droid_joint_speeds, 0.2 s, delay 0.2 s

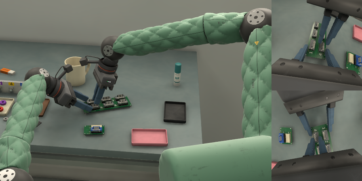R joints -36 131 23 96 135 -55 137, 816 -453 47, 17 26 -95, 84 -54 0, 14. L joints 88 -14 -80 39 131 -77 105, 847 -433 25, -43 -67 -60, -84 54 0, 59. Torso joints 453. Camera -159 525 947, 53 -66 -53, -77 -64 2

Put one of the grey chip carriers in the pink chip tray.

[-0.05, 0.00, 0.01, -0.02, 0.00, 0.03, -0.01, 0.87, -0.02, -0.03, 0.00, -0.07, -0.01, -0.02, -0.04, 0.46, -0.002]
